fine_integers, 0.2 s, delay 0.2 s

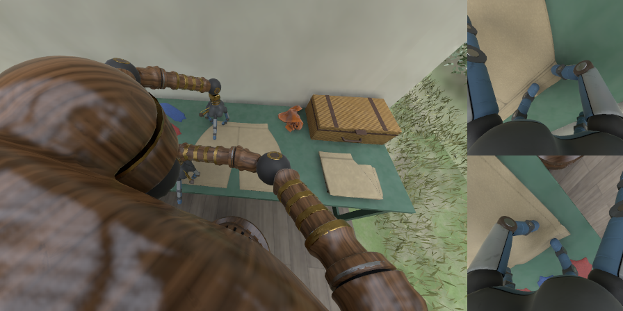R 196 452 820, 0 0 -100, -52 85 -1, 41, tips 0 -30 179, 146 0 157, 0 30 179, -146 0 157. L 606 571 820, 0 0 -100, -53 85 0, 44, tips 0 31 179, 146 0 158, 0 -32 179, -145 0 158. Base. Head 37 60. Camera 87 46 1643, 40 30 -87, 60 -80 0
19603,45226,81951,-8546,30203,-89,4081,0,-3047,17911,14604,2,15723,-1,2995,17879,-14594,1,15738,60563,57071,81988,-8581,30205,-1,4371,0,3091,17877,14558,0,15802,37,-3240,17866,-14546,0,15813,0,0,0,6477,10494

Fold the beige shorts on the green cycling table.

19694,45004,81648,-8562,30220,-100,3157,0,-2871,17894,14584,2,15756,-6,2289,17853,-14562,1,15729,60657,56950,81672,-8590,30236,76,2951,0,2306,17889,14620,0,15767,-39,-2493,17871,-14623,0,15766,0,-17,1,6480,10492
